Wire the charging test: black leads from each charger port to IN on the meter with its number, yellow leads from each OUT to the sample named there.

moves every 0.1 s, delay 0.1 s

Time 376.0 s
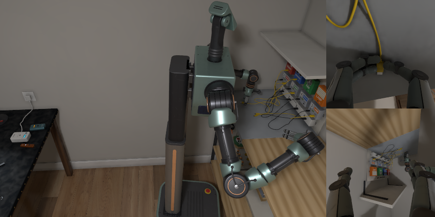C536 R660700464537558573411500546126t500425646i512574647m488574647e571705406 L650771631496600502468500405008t500513628i512491631m488486630e575699638

Lm500503500
Lt500498500i500503498
L499505501500500500500
hold
L500500501t500498501i500503499
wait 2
L499501500
L499499500
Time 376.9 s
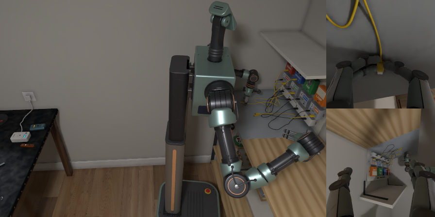C536 R660700464537558573411500546126t500425646i512574647m488574647e571705406 L650771631495600502468500405008t500514629i512491631m488486630e575699638

hold
hold
hold
L499499500
hold
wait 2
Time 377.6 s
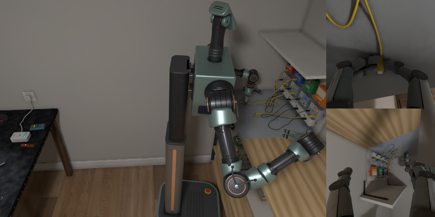C536 R660700464537558573411500546126t500425646i512574647m488574647e571705406 L650770631495600502468500405007t500514629i512492631m488487631e575699639

hold
L499501500t500499499i500501499m500501499
L498505500t500499500i500501500m500501500
L498507500t500501500i500499500m500499500
Lt500503501i500497500m500497501
Lt500504501i500497500m500497501
hold
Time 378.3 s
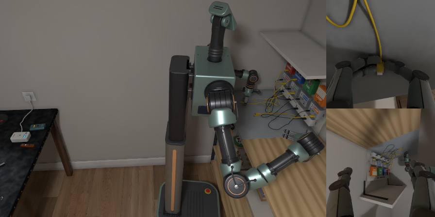C536 R660700464537558573411500546126t500425646i512574647m488574647e571705406 L650772631496600502468500405011t500516629i512491630m488484630e575700638

Li500497502
Lt500502501i500496502m500499500
hold
Lt500502501i500495502m500499500
Li500495503
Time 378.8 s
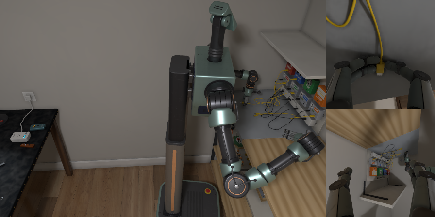C536 R660700464537558573411500546126t500425646i512574647m488574647e571705406 L650772631496600502468500405014t500517629i512490629m488483630e575700638

hold
Lt500502502i500496504
Li500495504
Lm500502500
Li500495504
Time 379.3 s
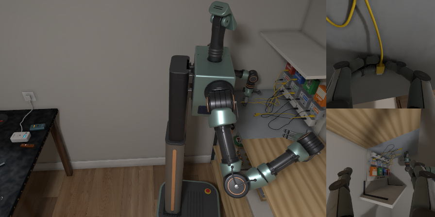C536 R660700464537558573411500546126t500425646i512574647m488574647e571705406 L650772631496600502468500405015t500518629i512489630m488483630e575699638

hold
hold
Li500495504
Lt500505501i500488504m500497500
L499500501i500486503
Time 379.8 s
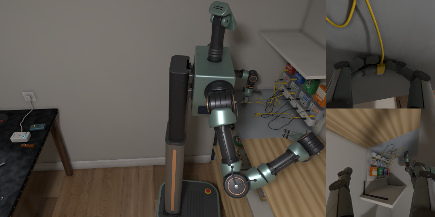C536 R660700464537558573411500546126t500425646i512574647m488574647e571705406 L650772631496600502468500405018t500520630i512486631m488483630e575699638

L498499502500500499500t500505501i500485503
L498497502501500492500t500502500i500488502
L497496502502500485500t500498500
L496495500503501481500t500497499i500498500
L496495498502501482500i500506498
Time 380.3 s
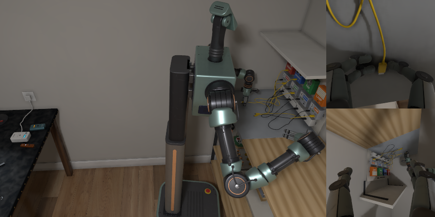C536 R660700464537558573411500546126t500425646i512574647m488574647e571705406 L650770632513599505469509405026t500521630i512473633m488481630e568688647

L498496497500501489500i500508498
hold
hold
hold
hold
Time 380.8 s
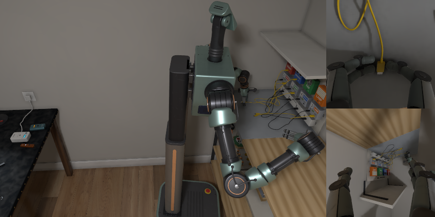C536 R660700464537558573411500546126t500425646i512574647m488574647e571705406 L650770631523597505469512406022t500520629i512481631m488481630e567681650

hold
hold
hold
L499499499506502498500
L498499499510503497500
